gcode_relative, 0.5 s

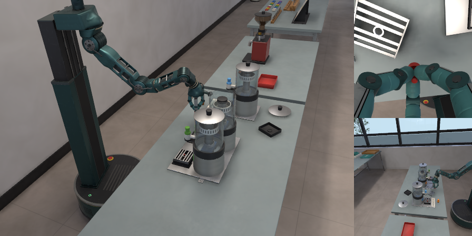R 629 -4 99, 0 2 -100, -81 -58 -1, 2, tips 0 -7 152, 9 5 152, -9 5 152. Base. Camera 839 -1516 1008, -18 83 -54, 98 18 -5

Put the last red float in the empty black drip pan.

G91 G1 X0.0 Y0.0 Z0.0 A0.0 B0.0 C0.0 S0.0
M100 (base) 131.5 0.0 0.0
